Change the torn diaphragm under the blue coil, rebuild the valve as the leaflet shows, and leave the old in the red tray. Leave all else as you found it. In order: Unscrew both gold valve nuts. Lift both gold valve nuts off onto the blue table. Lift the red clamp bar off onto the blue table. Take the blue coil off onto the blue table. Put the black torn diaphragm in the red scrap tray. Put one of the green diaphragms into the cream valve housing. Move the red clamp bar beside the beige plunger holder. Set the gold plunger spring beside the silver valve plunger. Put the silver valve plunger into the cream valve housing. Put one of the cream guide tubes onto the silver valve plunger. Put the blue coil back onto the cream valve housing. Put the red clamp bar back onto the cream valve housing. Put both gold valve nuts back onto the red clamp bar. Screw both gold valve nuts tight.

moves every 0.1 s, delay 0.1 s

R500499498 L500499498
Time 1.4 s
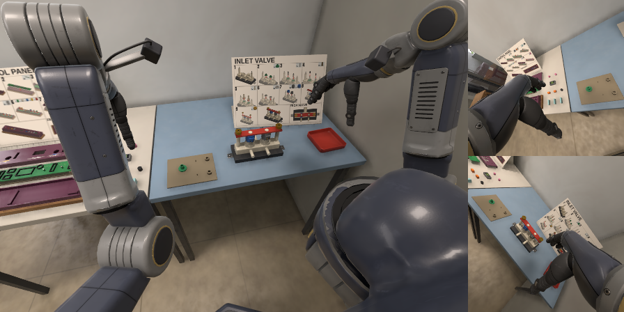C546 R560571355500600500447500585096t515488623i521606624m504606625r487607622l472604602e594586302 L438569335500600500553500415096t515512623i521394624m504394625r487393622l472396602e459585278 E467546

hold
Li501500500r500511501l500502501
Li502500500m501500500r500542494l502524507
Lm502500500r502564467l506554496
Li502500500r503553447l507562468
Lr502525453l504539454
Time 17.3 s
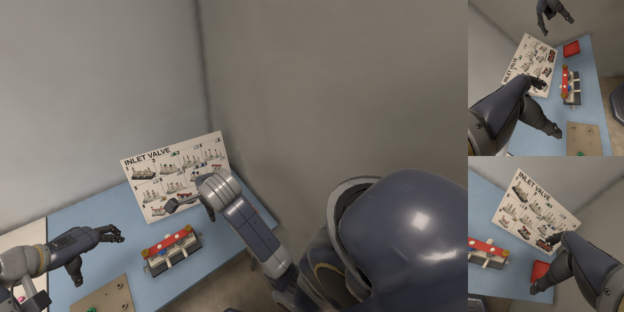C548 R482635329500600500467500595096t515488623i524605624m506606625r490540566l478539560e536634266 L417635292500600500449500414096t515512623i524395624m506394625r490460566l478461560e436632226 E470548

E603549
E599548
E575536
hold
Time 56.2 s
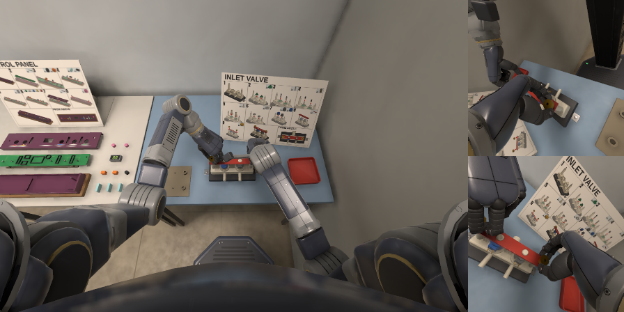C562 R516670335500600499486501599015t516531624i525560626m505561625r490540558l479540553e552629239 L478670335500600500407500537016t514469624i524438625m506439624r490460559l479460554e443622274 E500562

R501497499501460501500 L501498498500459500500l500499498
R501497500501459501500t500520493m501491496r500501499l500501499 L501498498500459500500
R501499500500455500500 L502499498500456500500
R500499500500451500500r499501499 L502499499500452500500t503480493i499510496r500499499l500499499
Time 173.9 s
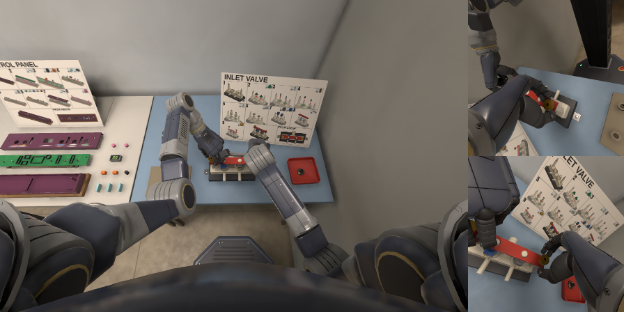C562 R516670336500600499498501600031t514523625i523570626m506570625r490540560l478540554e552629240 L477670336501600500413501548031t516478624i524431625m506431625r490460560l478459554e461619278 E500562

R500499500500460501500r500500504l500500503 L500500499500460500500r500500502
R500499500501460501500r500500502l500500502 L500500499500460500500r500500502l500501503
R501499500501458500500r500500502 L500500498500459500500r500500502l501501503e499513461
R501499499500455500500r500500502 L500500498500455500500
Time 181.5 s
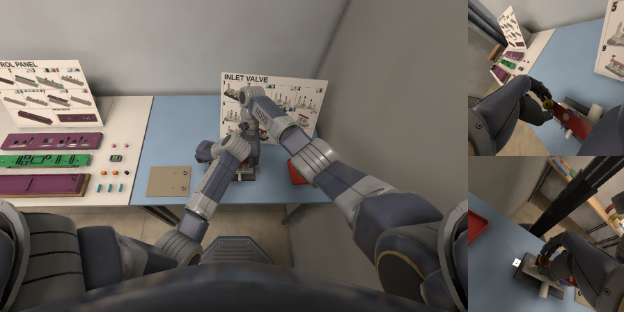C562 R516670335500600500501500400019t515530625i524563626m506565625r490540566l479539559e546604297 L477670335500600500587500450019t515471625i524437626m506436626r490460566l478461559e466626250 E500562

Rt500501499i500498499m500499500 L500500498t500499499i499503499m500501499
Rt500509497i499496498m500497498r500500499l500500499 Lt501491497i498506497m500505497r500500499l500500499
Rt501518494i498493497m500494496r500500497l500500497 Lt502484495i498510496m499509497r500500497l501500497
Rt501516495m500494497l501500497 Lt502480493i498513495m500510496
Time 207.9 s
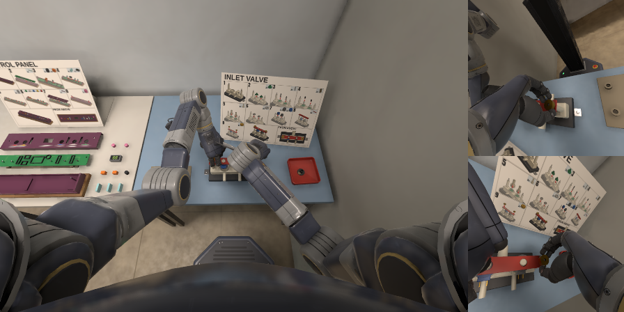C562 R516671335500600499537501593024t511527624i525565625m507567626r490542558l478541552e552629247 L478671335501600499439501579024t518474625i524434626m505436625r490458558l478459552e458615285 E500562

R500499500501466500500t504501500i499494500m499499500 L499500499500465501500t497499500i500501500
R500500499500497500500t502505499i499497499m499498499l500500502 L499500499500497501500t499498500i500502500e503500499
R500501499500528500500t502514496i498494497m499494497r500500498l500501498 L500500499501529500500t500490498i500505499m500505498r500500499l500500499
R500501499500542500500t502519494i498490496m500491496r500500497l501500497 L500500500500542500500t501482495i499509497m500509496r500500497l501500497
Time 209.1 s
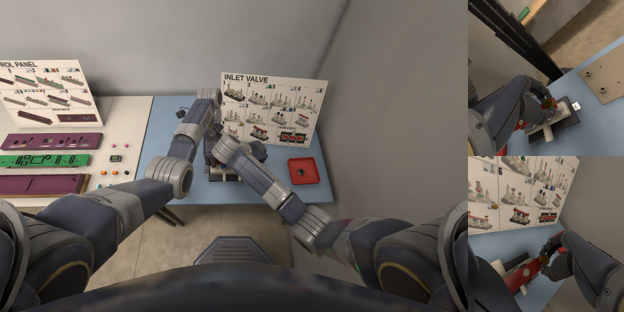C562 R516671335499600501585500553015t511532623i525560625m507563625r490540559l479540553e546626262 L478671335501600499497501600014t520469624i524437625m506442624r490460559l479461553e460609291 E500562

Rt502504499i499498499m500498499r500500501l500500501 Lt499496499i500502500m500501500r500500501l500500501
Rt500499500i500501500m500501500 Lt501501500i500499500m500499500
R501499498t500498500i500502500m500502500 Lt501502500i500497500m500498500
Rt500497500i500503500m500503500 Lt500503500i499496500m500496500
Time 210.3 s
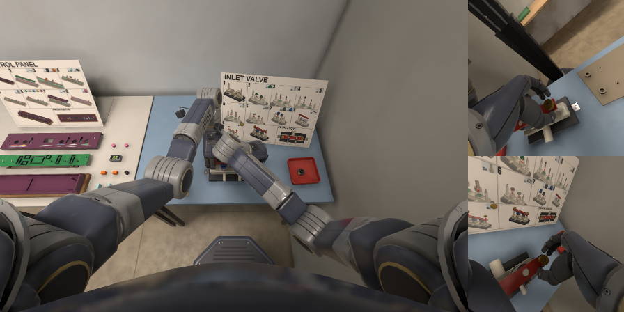C562 R516670335499600500585501553035t514521624i524572625m506572625r491540565l479539558e546626263 L477670335501600499497501600036t516479624i524428625m506427625r490460565l478461557e460610291 E500562

R501492499l500500501 L501491501501500500500e482498507
R501492499 L500491500e472496511
R500490499 L499490499l501500501e471493511
R499488499500498500500 L499489498499497499500e474491511
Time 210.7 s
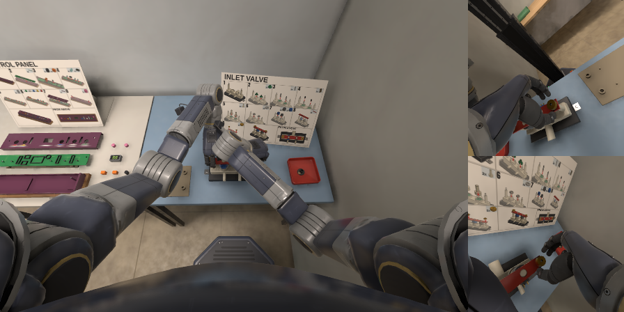C562 R516667335499600500585501553035t515521625i523572625m506572625r490540566l479539559e546626263 L478667336500600500497500600036t515479624i524428625m507427625r490459566l478461559e450608295 E500562

R500492499500479500500 L499492497499479499500e477499501
R500497499500458500500 L500497497500458500500e480513486
R500499498500450500500 L501499497500450500500
R500499498501449500500 L500499498500450500500
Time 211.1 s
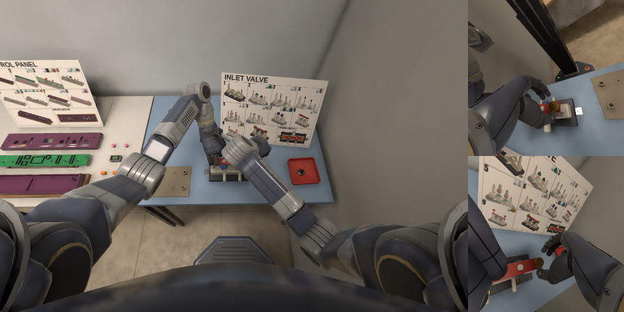C562 R516665335499600499548502588035t515521625i523572625m506572625r490540566l479539559e551629251 L478665335500600500448500586036t515479624i524428625m507427625r490459566l479461559e441613289 E500562

R500499498501451500500 L499499499500452500500
R500500499501454500500 L499500500500454500500
R501500500501456500500 L500500500500456500500
R501499500501457501500 L500500499500457500500
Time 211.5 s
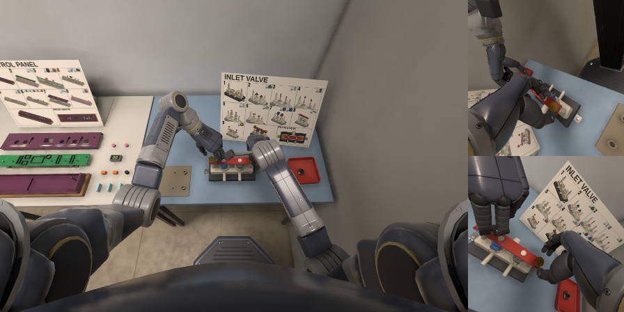C562 R516665335501600499472501596035t515521625i523572625m506572625r490540566l479539559e552629240 L478665336500600500403500523036t515479624i524428625m507427625r490459566l479461559e440622274 E500562

R501499500501457501500 L500499499500457500500
R501494499501469501500 L500495498500467500500
R501486499500486500500t500498500i500502500m500502500 L500490498500482500500
R506478496500496500500t500493500i500507500m500508500 L498484497500488500500
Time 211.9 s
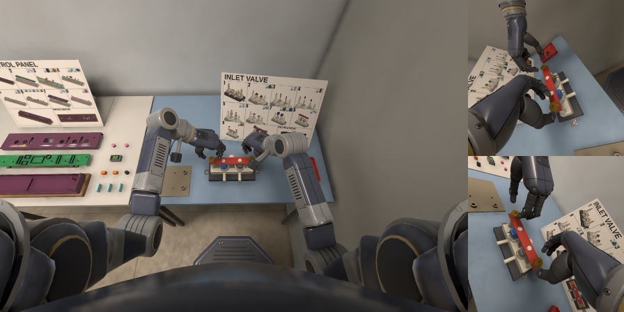C562 R516662336500600500440500580036t514521625i523572625m506572625r490540566l479539559e552629244 L477663336500600500401500483036t515479624i524428625m507427625r490459566l479461559e441627261 E500562

R513473491500498500500m500507500 L495480496500487500500t500502500i500498500m500498500
R522477484 L491480493500485500500t500507500i500493500m500493500
R531485479500498500500 L489483491500484500500
R535493476 L485488488500483500500
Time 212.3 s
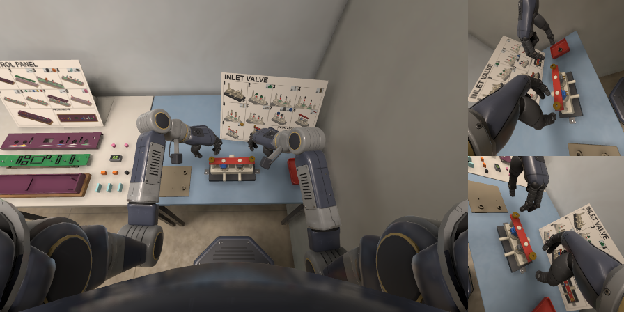C562 R525653329500600500437500578049t514515625i524579625m506579625r490540566l479539559e551629239 L474654333501600500408501462046t515484624i524423626m507422625r490459566l479461559e442628254 E500562

R535498477499498500500 L482492486500483500500
R529500481 L478495484500484501500
R521500486 L476498483500484501500
R511500492 L475500483500484500500
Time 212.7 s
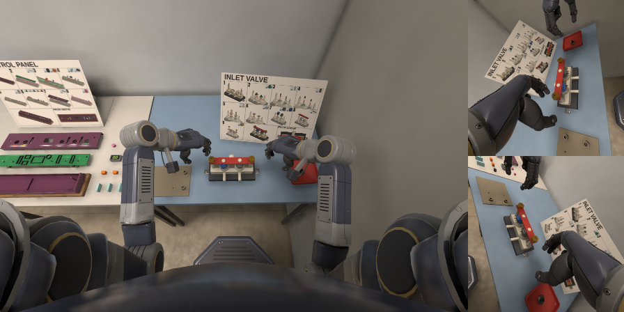C562 R539652321500600500436500577049t514515625i524579625m506579625r490540566l479539559e548629233 L463652326500600501422501437050t515486624i524421626m507420625r490459566l479461559e444629243 E500562

R504500497 L475500483500484500500
L479500485500487500500
L485500489500490500500
L492499493
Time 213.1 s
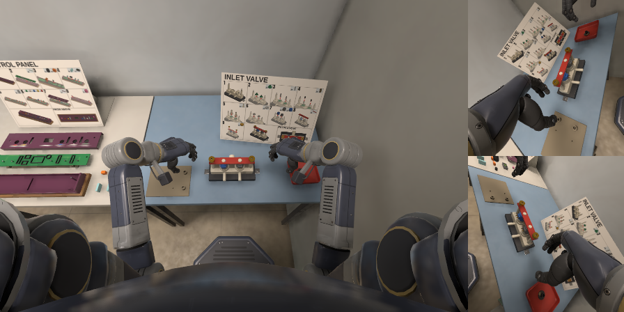C562 R539652321500600500436500577049t514515625i524579625m506579625r490540566l479539559e547629233 L455652321501600501434501425050t515486624i524421626m507420625r490459566l479461559e448628233 E500562

R500500499500499500500 L497499497499498501500
hold
hold
hold
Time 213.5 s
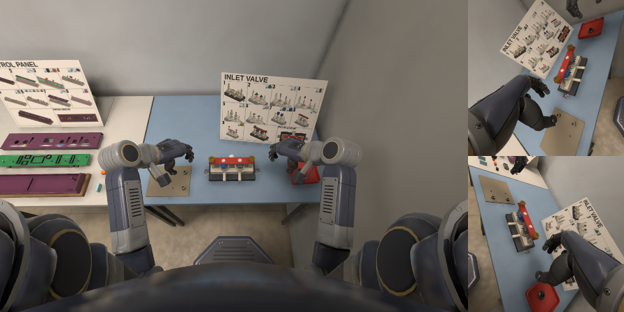C562 R539652321500600499435500576049t514515625i524579625m506579625r490540566l479539559e547629233 L454652321500600500436500423050t515486624i524421626m507420625r490459566l479461559e448628233 E500562

hold
hold
hold
hold
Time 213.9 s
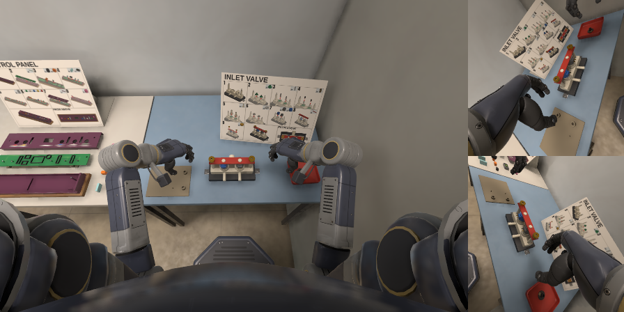C562 R539652321500600499435500576049t514515625i524579625m506579625r490540566l479539559e547629233 L454652321500600500436500423050t515486624i524421626m507420625r490459566l479461559e448628233 E500562

hold
hold
hold
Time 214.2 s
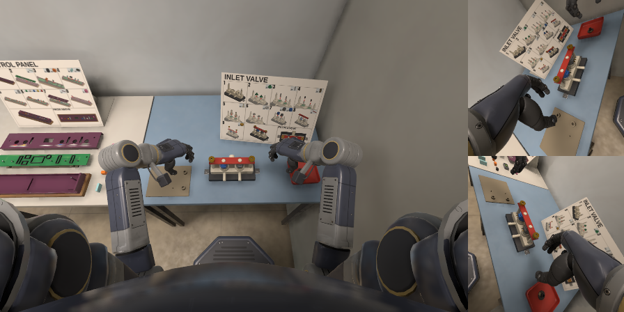C562 R539652321500600499435500576049t514515625i524579625m506579625r490540566l479539559e547629233 L454652321500600500436500423050t515486624i524421626m507420625r490459566l479461559e448628233 E500562

R500499499
done
